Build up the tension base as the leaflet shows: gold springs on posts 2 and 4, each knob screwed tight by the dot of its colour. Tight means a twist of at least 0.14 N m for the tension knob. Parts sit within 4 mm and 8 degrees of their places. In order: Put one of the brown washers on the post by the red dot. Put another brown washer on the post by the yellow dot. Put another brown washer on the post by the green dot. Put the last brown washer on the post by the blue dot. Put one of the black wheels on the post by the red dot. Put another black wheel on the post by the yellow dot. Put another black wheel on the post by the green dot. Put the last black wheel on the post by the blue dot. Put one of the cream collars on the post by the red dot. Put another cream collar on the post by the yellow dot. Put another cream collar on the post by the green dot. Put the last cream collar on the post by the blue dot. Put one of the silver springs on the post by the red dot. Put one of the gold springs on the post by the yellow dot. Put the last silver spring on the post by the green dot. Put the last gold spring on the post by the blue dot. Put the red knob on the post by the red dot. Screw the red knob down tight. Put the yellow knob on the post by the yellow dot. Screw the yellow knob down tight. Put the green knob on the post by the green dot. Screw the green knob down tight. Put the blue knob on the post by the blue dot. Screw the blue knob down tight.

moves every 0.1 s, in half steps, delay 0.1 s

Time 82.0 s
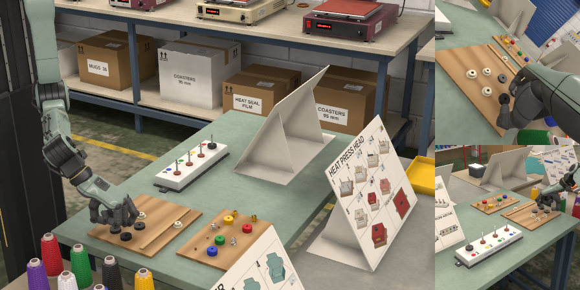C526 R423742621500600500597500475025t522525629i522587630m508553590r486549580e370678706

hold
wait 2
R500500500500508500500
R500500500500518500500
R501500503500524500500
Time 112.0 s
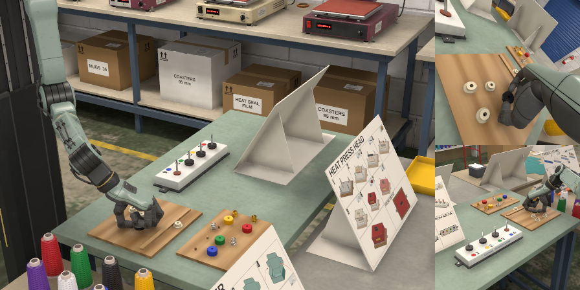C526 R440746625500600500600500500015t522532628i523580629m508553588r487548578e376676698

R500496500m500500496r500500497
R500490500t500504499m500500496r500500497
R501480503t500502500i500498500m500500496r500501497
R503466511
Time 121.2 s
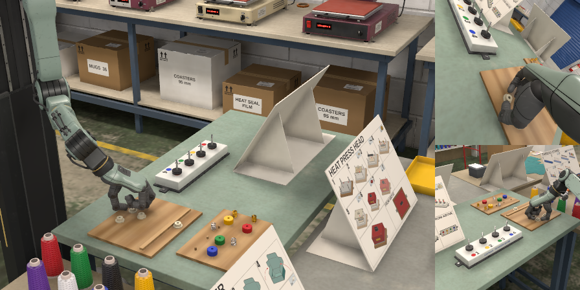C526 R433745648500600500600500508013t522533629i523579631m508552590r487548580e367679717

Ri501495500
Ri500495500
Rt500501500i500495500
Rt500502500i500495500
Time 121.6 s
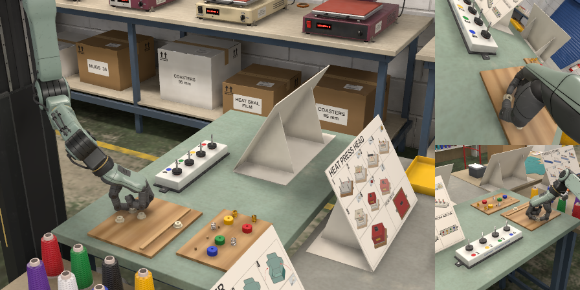C526 R433745648500600500600500508005t522538629i524573631m508552590r487548580e367679717

Rt500503500i500498500
Rt500500499i500498499m500500499
R500500500t500502498i501496498m500500497r500500497
Rt500503497i501495497m500500496r500500496
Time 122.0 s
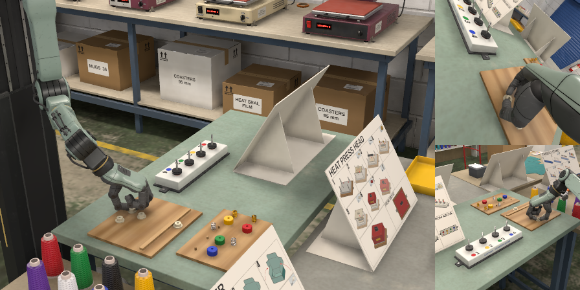C526 R433745648500600500600500508003t522539629i524570631m508552589r487548580e367679717

Rt501504498m500500496
Rt501507498i501494497m500500496r500500497
R500498500m500500496r500500497
R500496500m500500496r500500497
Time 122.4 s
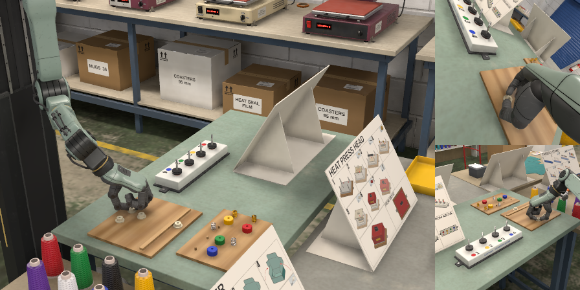C526 R433745648500600500600500508004t522538628i524569631m508552584r487549575e367679717

R500488500m500500496r500501497
R501478503i501493497m500500496r500501497
R505464507m500500497r500501497
R512452520m500501497r500501497
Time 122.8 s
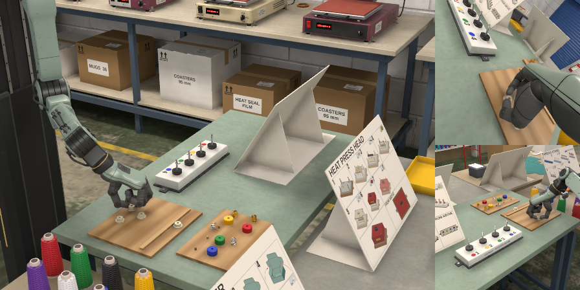C526 R433742648500600500600500508003t522538629i524570631m508553579r487549571e367679718

R526446541
R540448561
R551456576m500501499r500502499
R558462584
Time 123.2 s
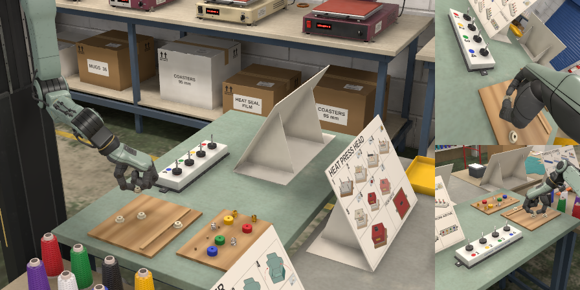C526 R438731656499600500600501508004t522538629i524569631m508553576r487550568e365679722

R558470588
R559474591
R560478592
R560482592
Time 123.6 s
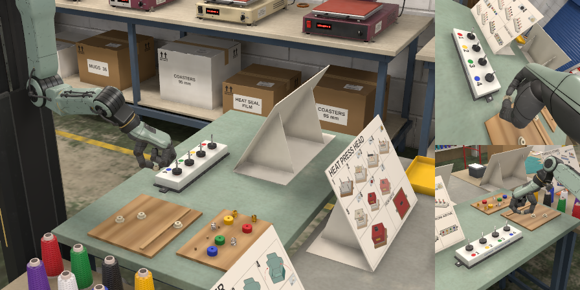C526 R451724676499600499600501508004t522538629i524569631m508554575r487552568e360679726

R560486592
R560488592
R562490593
R562494593
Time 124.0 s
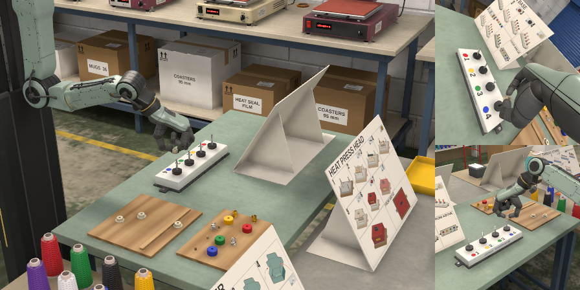C526 R465720696499600499600501508004t522538629i524569631m508554575r487552568e358679723

R562496593
R561498590
R561502588
R556504583
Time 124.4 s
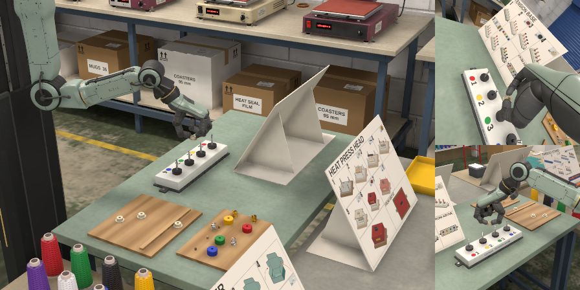C526 R478719716499600499600501508004t522538629i524569631m508554575r487552568e366679720

R548508572
R538512558
R526516541
R517518524
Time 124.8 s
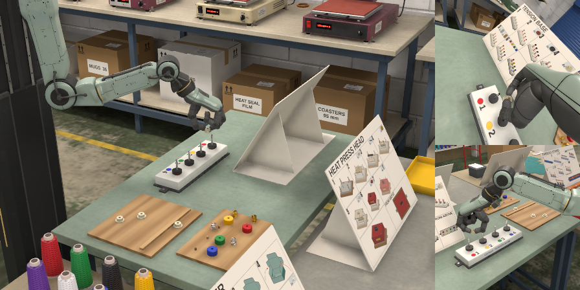C526 R489721732499600499600501508004t522538629i524569631m508554575r487552568e375679720

R508514511
R504506502
hold
hold
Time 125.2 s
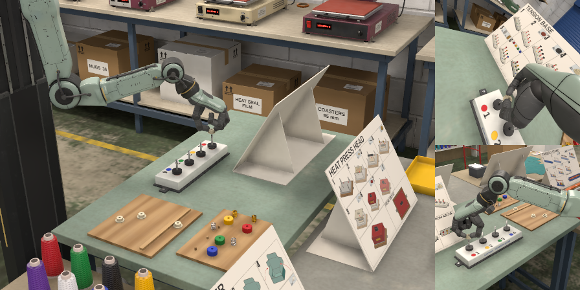C526 R491724736500600500600500508004t522538629i524569631m508554575r487552568e377679721

hold
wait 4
R499506502
R501512503
R501516503
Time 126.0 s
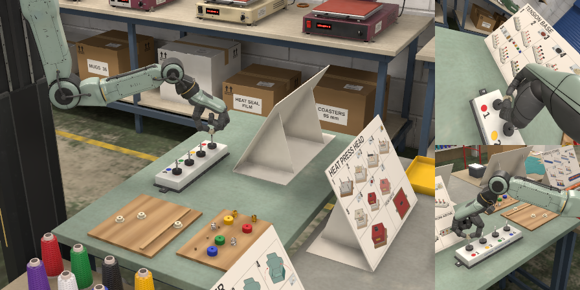C526 R491724736500600500600500508004t522538629i524569631m508554575r487552568e377679721

R502516501
R500510500
hold
hold
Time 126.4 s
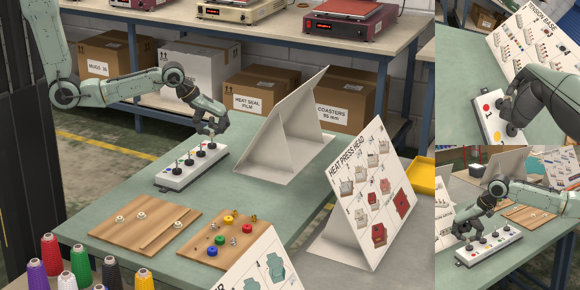C526 R491727736500600500600500508004t522538629i524569631m508554575r487552568e377679721

hold
R500510500t500504498i501494496
R500520500t500503499i501495497m500500501r500499500
R500528500i501496497m500499502r500499501
R500530500t500502499i501497498m500499503r500499502
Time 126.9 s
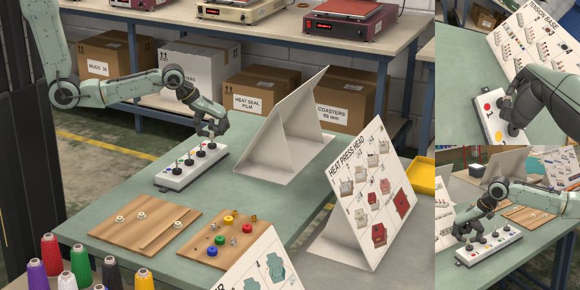C526 R491730736500600500600500508005t522538629i524569631m508554576r487552568e376679721

R500524500m500499504r500499503
R498516499m500499504r500499504
Ri500498499m500499504r500499504
Rm500500503r500499503
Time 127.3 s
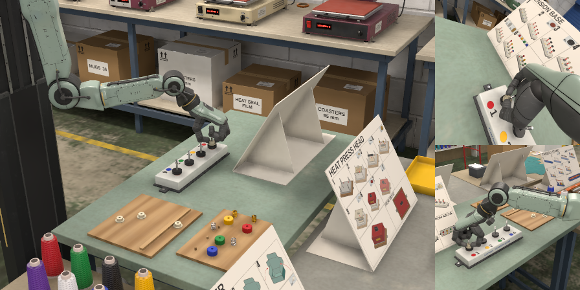C526 R491735736500600500600500508004t522538629i525569631m508553580r487550571e376679721

Rt500502500m500500503r500499502
Rr500499502
Rt500501500i500498499r500500501
Ri500499500m500500499r500500499
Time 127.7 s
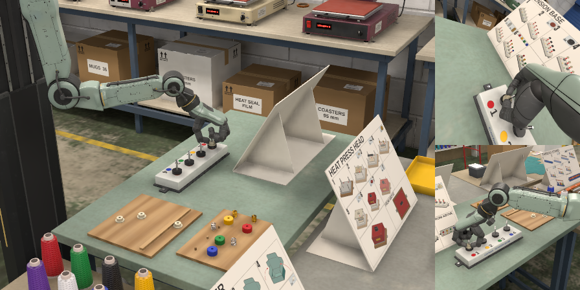C526 R491735736500600500600500508004t522538629i524569631m508552583r487549574e376679721

R500500500t500499500i500501500
hold
Rt500498500i500501500
Ri500502500
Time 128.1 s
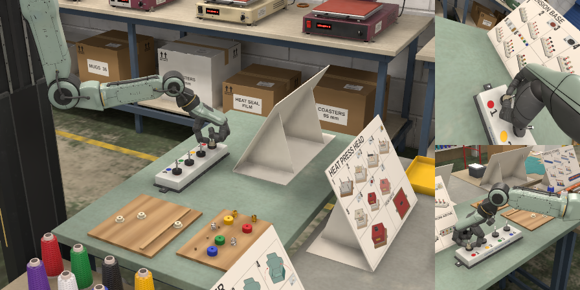C526 R491735736500600500600500508005t522537629i524570631m508552582r487549574e376679721

Rt500496500i500503500
Rt500494501i499508500m500500502r500500502
Rt500496500i499508500m500500503r500500504
Rt500499499m500500504r500500505
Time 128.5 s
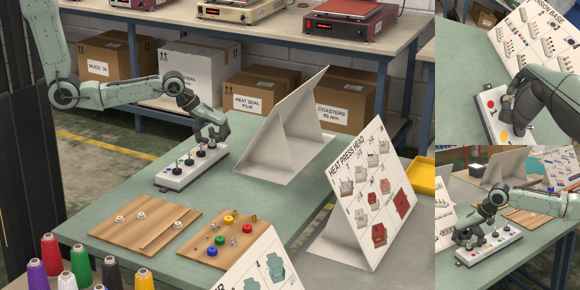C526 R491735736500600500600500508011t522533629i524574631m508552583r487549574e376679721

Rt500501499m500500505
Rm500501506
R500496500t500501500i500500499m500501506r500499501
R500488500m500500502
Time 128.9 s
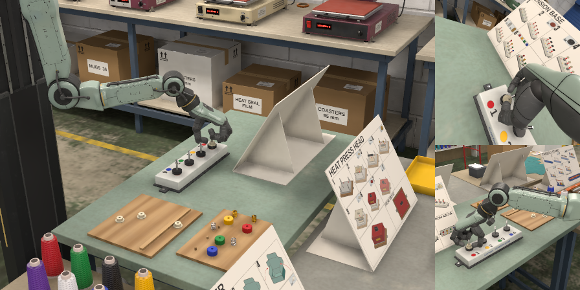C526 R491735736500600500600500508014t522532628i523580631m508552589r487549579e376679721

R500480500m500500499
R500462500
R496448495
R482450470500502500500
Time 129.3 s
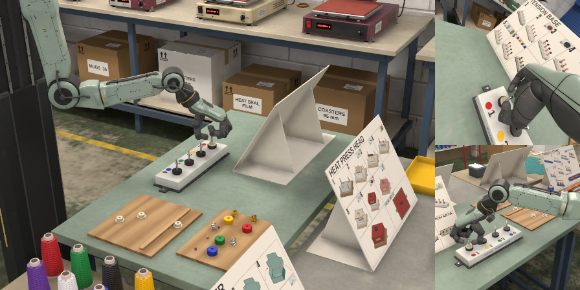C526 R491730736500600500600500508014t522533629i523580630m508553590r487548579e376679721

R463460440500506500500
R448474421502508501500
R442486412502508501500
R441494409499508502500
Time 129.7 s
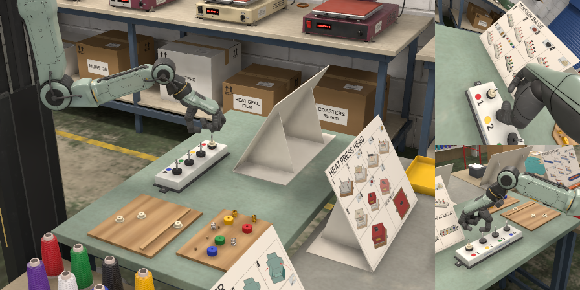C526 R484721725500600500600500505014t522533629i523580630m508553590r487548579e369679720

R441498409497508501500
R441502409499510502500
R441506409499510502500
R441508409499510502500
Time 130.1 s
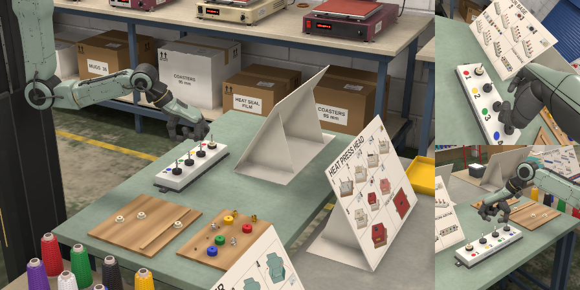C526 R471720705500600501600500498014t522533629i523580630m508553590r487548579e359679722

R441508409497510501500
R441510409497508501500
R442512407499508502500
R442514407499510502500
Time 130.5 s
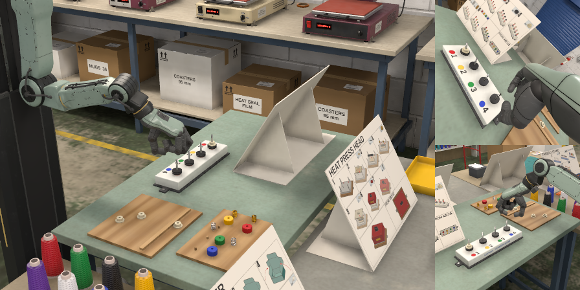C526 R458721685501600501600499492014t522533629i523580630m508553590r487548579e355679727

R441516409496510503500
R441518409496510503500
R441518409499510502500
R441522409499508502500
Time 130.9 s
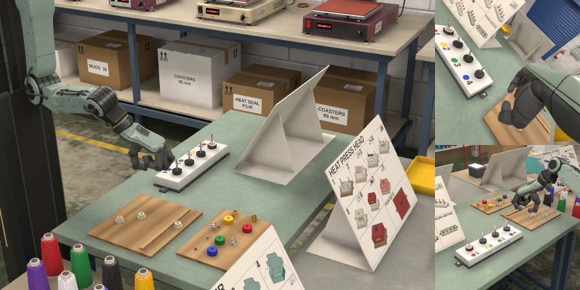C526 R445724665501600500599499485014t522533629i523580630m508553590r487548579e358679729

R443526410499508502500
R445530415498510504500
R449532420498510504500
R458534433
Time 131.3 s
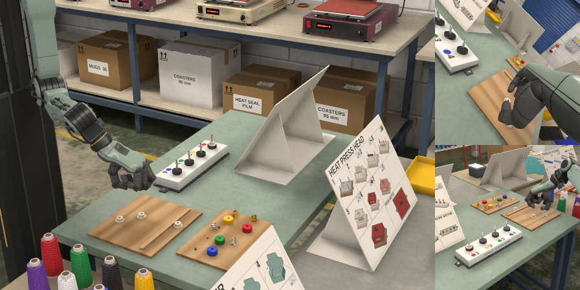C526 R432730646501600501598500478014t522533629i523580630m508553590r487548579e364679724

R468534449497504501500
R481532468497504501500
R489528483
R495518493
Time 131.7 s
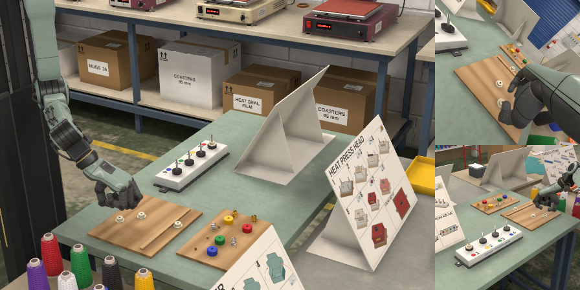C526 R425737635501600501597500475014t522533629i523580630m508553590r487548579e366679718

R498508499
hold
hold
hold
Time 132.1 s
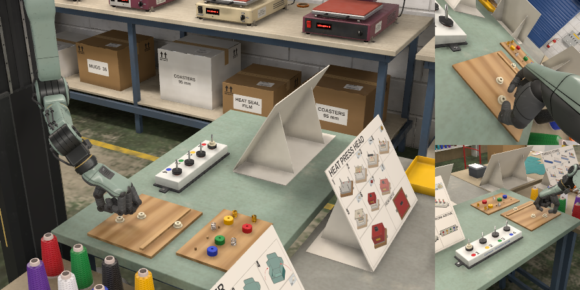C526 R425740634500600500597500475014t522533629i523580630m508553590r487548579e367679718

R503510504
R505520507
R504522505
R502520501
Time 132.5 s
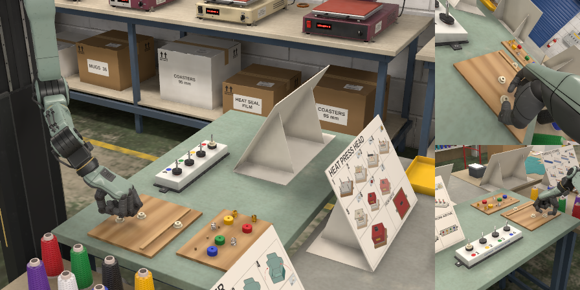C526 R425743635500600500597500475014t522533629i523580630m508553590r487548579e367679718

R500514500
R500508500
hold
hold
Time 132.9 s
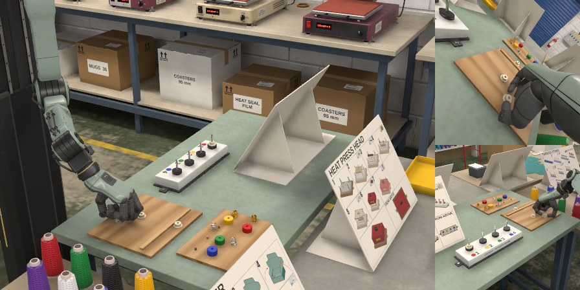C526 R425745635500600500597500475014t522533629i523580630m508553590r487548579e367679718

hold
Rt500503500i500497500
Rt500505500i500495500
hold
Ri501495500
Ri501495500
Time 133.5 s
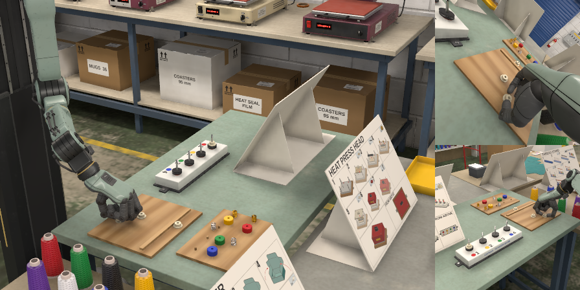C526 R425745635500600500597500475008t522537629i524576630m508553590r487548579e367679718

Rt500501500
Rt500502500i500495500
Rt500498500i499500500
Rt500500499i500498499m500500499
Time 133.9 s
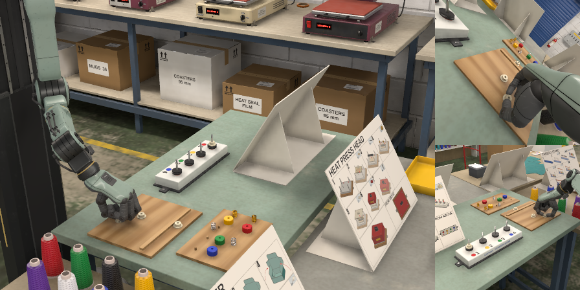C526 R425745635500600500597500475004t522538629i524571631m508553590r487548579e367679718

Rt501503498i501497498m500499496r500500497
Rt501505498i501495498r500500496
Rm500500496
Rt500505499i501494498m500500496r500500496
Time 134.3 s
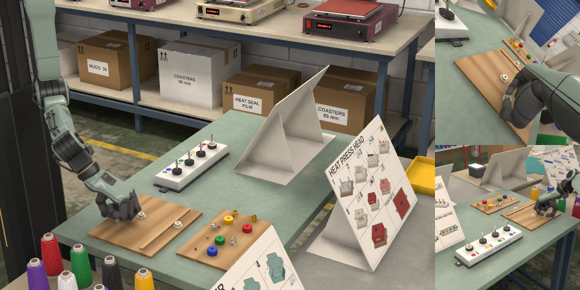C526 R425745635500600500597500475003t523539628i525570630m508552586r487548576e367679718

Rm500500496
Rt500506498m500500496r500500497
R500498500m500500496r500501497
R500494500m500500496r500501497
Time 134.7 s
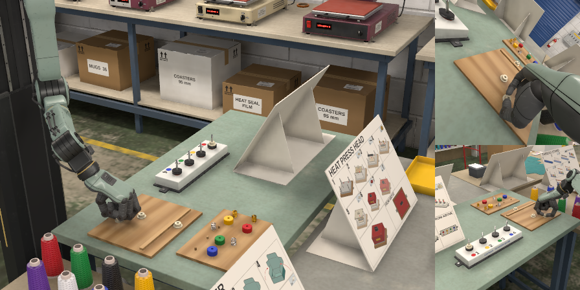C526 R425745635500600500597500475003t522539628i525570631m508552581r487548572e367679718

R500486500
R505474503m500501497r500501498
R515460510
R533454524
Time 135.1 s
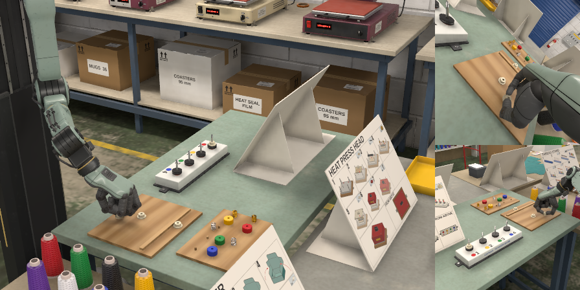C526 R426741635500600500597500474003t522539628i525570631m508553577r487550569e366679718

R555458542m500501499r500502499
R568464556
R574468565
R576472571
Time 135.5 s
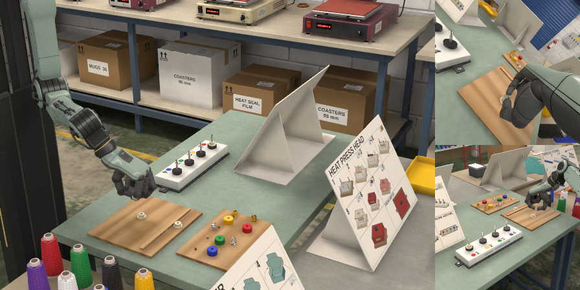C526 R439732645499600500597501474004t522539628i525570631m508554576r487552568e365679721

R573476576
R569480581
R567484584
R563486587
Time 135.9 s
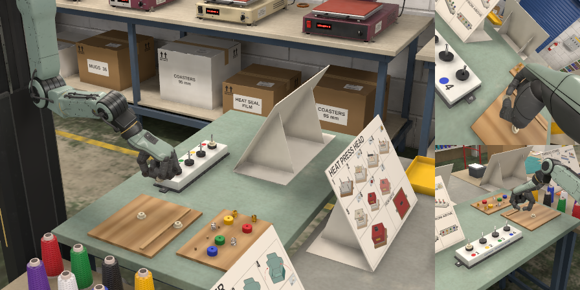C526 R455727662499600499597501474004t522539628i525570631m508554576r487552568e362679723

R561486588
R557490590
R553490593
R550492596
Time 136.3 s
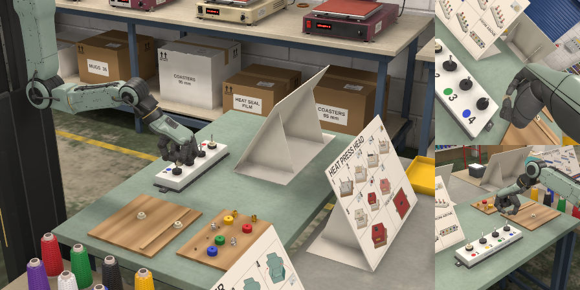C526 R468724682499600499597501474004t522539628i525570631m508554576r487552568e361679722

R546492598
R540494597503500499500
R534498594
R526500585
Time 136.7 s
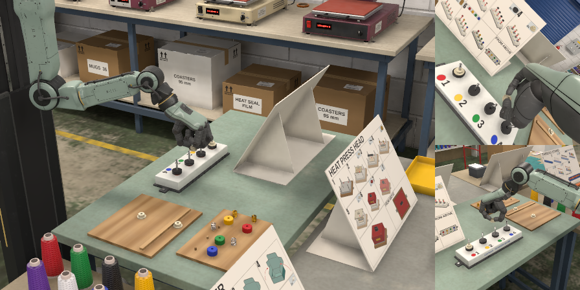C526 R477722703499600499597500474004t522539628i525570631m508554576r487552568e363679720

R519502573
R514504557
R508506540
R503506524
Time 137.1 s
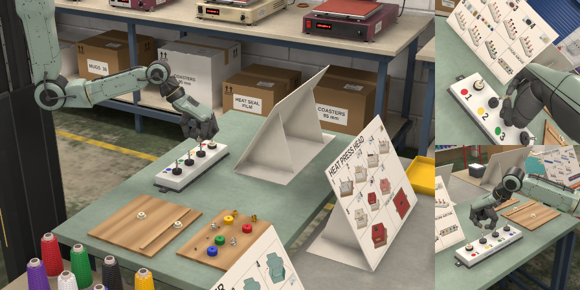C526 R481723718499600500597500474004t522539628i525570631m508554576r487552568e366679720

R502506510
Rt501505499i501493496r500500499
hold
hold
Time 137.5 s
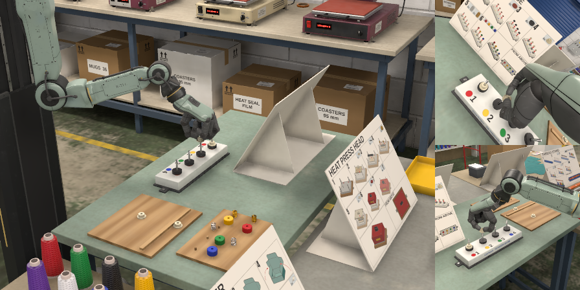C526 R482724720500600500597500474004t522539628i524570631m508554576r487552567e367679720

hold
hold
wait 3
R502504501
R502510501
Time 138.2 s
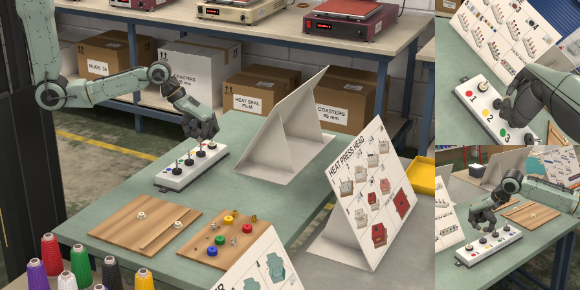C526 R482724720500600500597500474004t523539629i524569631m508554576r487552567e367679720

R502514501
R500516500
R500510500
hold
